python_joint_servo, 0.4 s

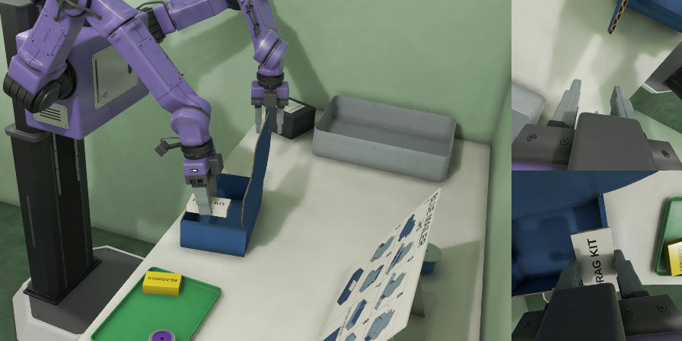R joints 154 2 2 111 8 -35 -1, 515 -229 879, 20 4 -98, 22 -98 1, 48. L joints 120 31 62 96 -41 -91 17, 519 114 916, 5 1 -100, -92 -39 -5, 44. Torso joints 649. Base. Camera 1028 -1306 1670, -30 81 -51, 92 39 7
right.servo_j([2.680, 0.029, 0.043, 1.944, 0.135, -0.617, -0.026])
right.gripper.move(0.048)
left.servo_j([2.100, 0.535, 1.089, 1.678, -0.712, -1.587, 0.293])
left.gripper.move(0.044)
torso.move(0.649)
base.move(0.000, 0.000, 0.000)

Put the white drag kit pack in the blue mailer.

right.servo_j([2.644, -0.244, 0.285, 1.827, 0.243, -0.654, 0.257])
right.gripper.move(0.045)
left.servo_j([2.100, 0.535, 1.090, 1.679, -0.712, -1.587, 0.293])
